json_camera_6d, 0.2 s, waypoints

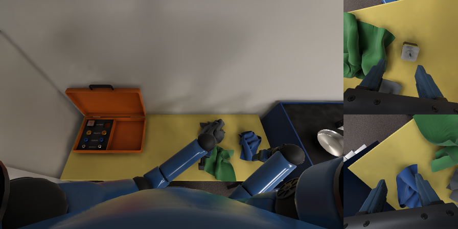R 461 241 736, 6 41 91, -92 -32 21, 58. L 152 217 791, 4 46 89, -93 -30 20, 62. Base. Head 0 57. Camera 887, 0 -54 -84
{"right": {"position": [0.461, 0.241, 0.736], "rotation": [-0.380, 0.851, -0.363, -0.923, -0.324, 0.209], "gripper": 0.058}, "left": {"position": [0.152, 0.217, 0.791], "rotation": [-0.360, 0.835, -0.416, -0.932, -0.304, 0.196], "gripper": 0.062}, "base": [0.000, 0.000, 0.000], "head": [0.000, 1.001]}

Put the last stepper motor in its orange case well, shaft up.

{"right": {"position": [0.460, 0.240, 0.735], "rotation": [-0.380, 0.851, -0.362, -0.923, -0.323, 0.210], "gripper": 0.058}, "left": {"position": [0.137, 0.223, 0.799], "rotation": [-0.359, 0.835, -0.416, -0.933, -0.303, 0.196], "gripper": 0.062}, "base": [0.000, 0.000, 0.000], "head": [-0.001, 1.001]}
